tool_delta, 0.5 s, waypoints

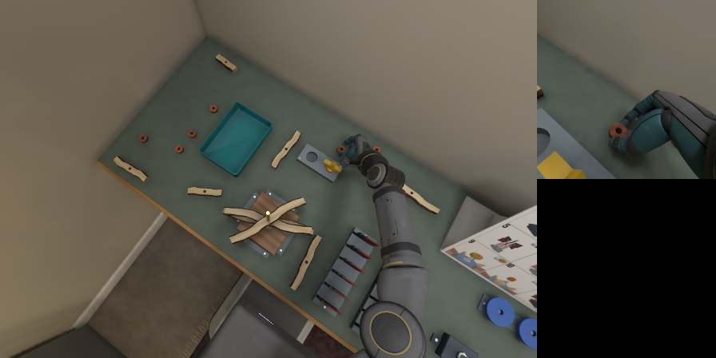R 231 710 263, -38 91 18, 42 0 91, 12, tips 13 21 105, 13 54 106, 6 37 58. Base. Camera 729, 0 97 23, 100 0 0

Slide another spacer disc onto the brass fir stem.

R582380373513500475488t500506499i501494499m500500501
